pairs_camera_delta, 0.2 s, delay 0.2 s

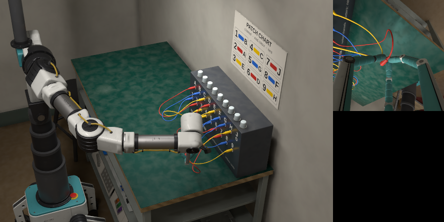R 84 193 2004, -2 49 87, -90 38 -23, 5, tips 0 -13 198, 2 4 196, -7 5 198. Base. Camera 1489, 0 -81 -59

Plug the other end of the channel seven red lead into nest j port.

position x=+37 y=-32 z=-9 rotation rx=+0.1 ry=+29.4 rz=+19.0 grip=-5 thumb thumb_x=+0 thumb_y=+12 thumb_z=-4 index index_x=-9 index_y=-8 index_z=-4 middle middle_x=+13 middle_y=-9 middle_z=-6 | base forward=+0 left=+0 turn_left=+0.0
